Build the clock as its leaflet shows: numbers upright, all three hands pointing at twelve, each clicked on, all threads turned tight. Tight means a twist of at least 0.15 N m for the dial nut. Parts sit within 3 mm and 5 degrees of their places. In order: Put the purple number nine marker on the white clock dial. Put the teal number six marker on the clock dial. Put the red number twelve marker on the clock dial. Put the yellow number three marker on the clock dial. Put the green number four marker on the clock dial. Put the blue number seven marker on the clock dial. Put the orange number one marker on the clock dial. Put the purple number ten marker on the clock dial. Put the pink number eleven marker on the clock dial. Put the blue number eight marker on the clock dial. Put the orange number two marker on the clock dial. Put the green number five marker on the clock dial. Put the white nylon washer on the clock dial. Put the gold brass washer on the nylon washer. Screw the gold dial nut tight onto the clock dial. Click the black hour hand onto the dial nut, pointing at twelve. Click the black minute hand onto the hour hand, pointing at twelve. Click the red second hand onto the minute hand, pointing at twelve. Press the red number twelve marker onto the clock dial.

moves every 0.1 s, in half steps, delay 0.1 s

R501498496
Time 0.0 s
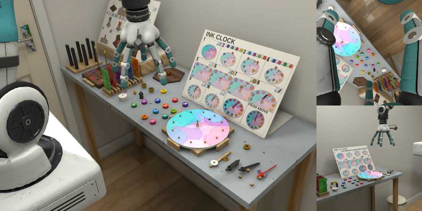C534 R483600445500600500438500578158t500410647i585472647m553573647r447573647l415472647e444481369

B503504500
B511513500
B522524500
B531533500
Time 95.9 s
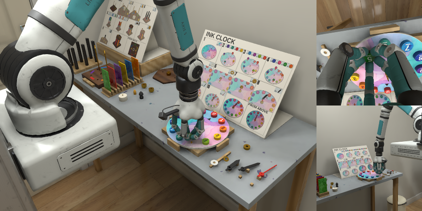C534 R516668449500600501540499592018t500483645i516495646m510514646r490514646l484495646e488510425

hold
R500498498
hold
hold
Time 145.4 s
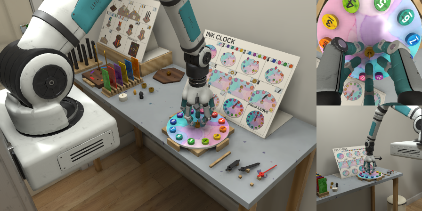C534 R524666471500600500436500577035t500472647i523492647m514520647r485520647l477493647e487517434

R498500498500396500500t500502500i499500500m500499500r501499500l501500500
R500500498500404500500
R500504498500440500500r498503501
R499510496502478500500i500500499m500500499r500500499l500500499
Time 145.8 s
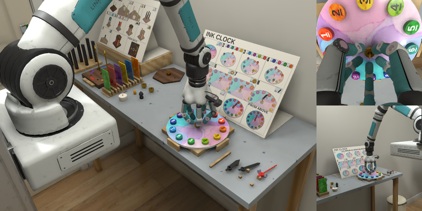C534 R524667472500600500403500523031t500474647i521493647m513518647r487518647l479493647e487517434

R499512496t500502500i501500500m501501500r499501500l499500500
R501510496500500500500
R500508498t500502500
R498506498
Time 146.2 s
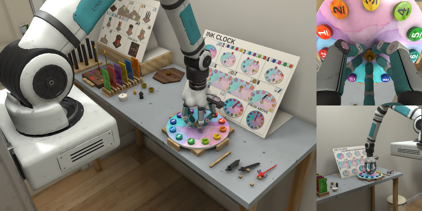C534 R524670471500600500402500521031t500476647i522493646m514519646r486519646l478493646e488519435

R498504498
Rt500502500i499500500m499499500r501499500l501500500
R500500498t500505500i495502500m497496500r503496500l504501500
Rt500508500i492503500m495493500r505493500l508502500
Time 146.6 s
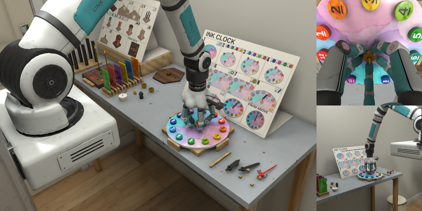C534 R524671471500600500402500521028t500478647i521493647m513518646r487518647l479493646e488520435

Rt500506500i490503500m494492500r506492500l510503500
Rt500505500i495502500m497496500r503496500l505502500
Rt500499499i500500499m500500499r501499499
Rt500506497i492502496m496494496r504494496l506502496
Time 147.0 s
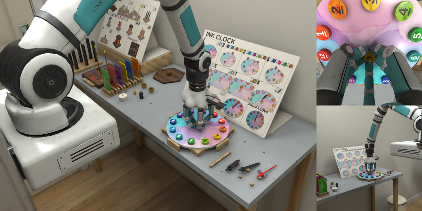C534 R524670471500600500402500521020t500482648i517495648m511515648r490514648l484495648e488520435

Rt500510494i487504492m492489492r508489492l512504492
R500498498500508500500t500511495i485505492m491487492r509488492l513504492
R498498498500544500500t500508496i487504493m493489494r507490494l510504494
R498498498500582500500
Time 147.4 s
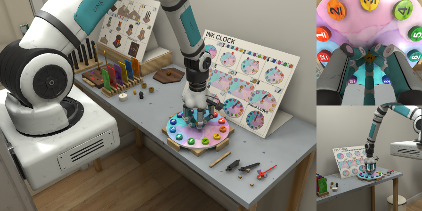C534 R524671471500600500406500534017t500483647i516495647m510514647r491513646l485495646e488520435

R498498498500600498500t500509496m493489494r506490494
R500498498500604498500t500510495i486505492m492488492r507489493l512504493
R500498498500604500500t500511494i484506490m491487491r508487491l513504492
R500498498502604500500t500512494m491486491l514505492
